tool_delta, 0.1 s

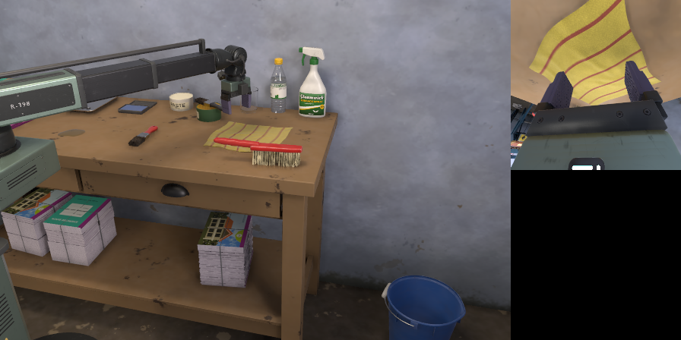R -77 549 1597, 0 100 1, 71 0 70, 83. Base. Camera 1525, -1 45 89, 100 2 0

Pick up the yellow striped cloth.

R452491500500499500511
